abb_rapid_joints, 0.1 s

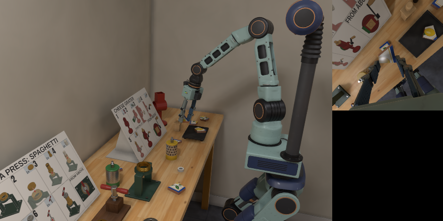R joints 56 14 40 123 -11 35 21, 444 -132 168, 21 -1 -98, -50 -86 -9, 51. Torso joints 321. Base. Camera 70 1398 782, 28 -90 -34, -95 -31 3
MoveAbsJ [55.6,14.3,39.6,122.9,-10.9,34.8,21.3], vmax, fine, tool0;
g_MoveTo 50.9;
Set_torso [320.7];
Set_base [0.0,0.0,0.0];

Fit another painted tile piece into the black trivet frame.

MoveAbsJ [58.1,18.7,36.2,118.7,-8.2,39.4,27.6], vmax, fine, tool0;
g_MoveTo 41.2;
